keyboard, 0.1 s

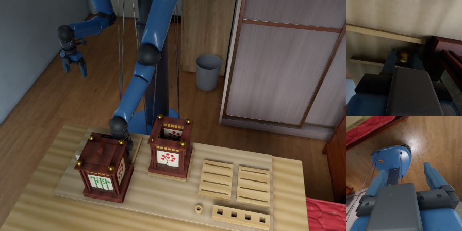R -497 967 1229, 0 100 0, -92 0 40, 94. L -227 1151 832, 0 100 1, -21 0 -98, 38. Base. Camera 1940, 0 72 69, 100 0 0

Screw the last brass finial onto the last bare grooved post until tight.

L> x38
